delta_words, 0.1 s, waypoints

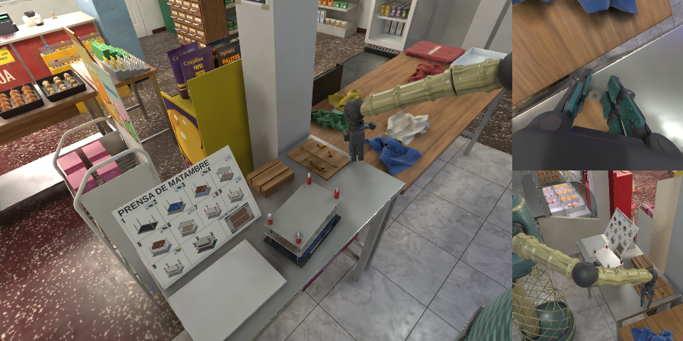R 381 827 940, 18 98 -2, -6 -1 -100, 29. Base. Camera 1722, -5 69 73, 100 8 0

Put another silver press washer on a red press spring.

R down 11 tipaway 0 B500500500
